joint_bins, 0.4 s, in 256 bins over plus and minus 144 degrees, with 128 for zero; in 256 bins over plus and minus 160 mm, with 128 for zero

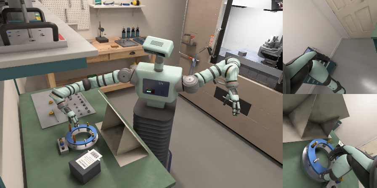R joints 27 72 0 80 140 -102 -30, 475 -445 100, 4 9 -99, 45 89 10, 46, tips 13 10 105, 20 68 106, 6 69 106. L joints 77 140 -51 129 126 -79 67, 330 448 304, 0 0 -100, -91 -42 0, 81, tips 13 10 103, 18 -89 104, 3 -90 105. Torso joints 229. Base. Camera 1303 157 882, -85 -18 -50, -24 97 5

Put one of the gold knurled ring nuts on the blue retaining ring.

121 135 136 126 133 126 131 148 128 128 128 128 128 128 128 128 128 128 128 128 128 128 128 128 255 128 128 128 128 128 128 128 128 128 128 128 128 128
